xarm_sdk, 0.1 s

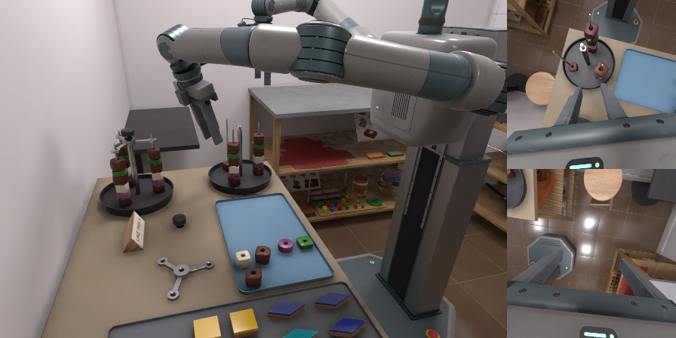R 408 -444 237, 0 0 -100, 0 -100 0, 128. L 669 -26 170, -29 -13 -95, -40 92 0, 43. Base. Camera 775 837 496, -23 -87 -44, -97 25 1
right.set_servo_cartesian([408.3, -443.7, 236.8, -179.8, 0.1, 0.0])
right.set_gripper_position(850)
left.set_servo_cartesian([668.5, -26.1, 169.7, -179.9, -18.7, -156.3])
left.set_gripper_position(282)
base.move(0.0, 0.0, 0.0)

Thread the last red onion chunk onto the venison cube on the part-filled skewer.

right.set_servo_cartesian([408.3, -443.6, 236.7, -179.8, 0.1, 0.0])
left.set_servo_cartesian([658.7, 42.5, 168.4, -180.1, -18.8, -156.3])
base.move(0.1, -0.2, 0.0)
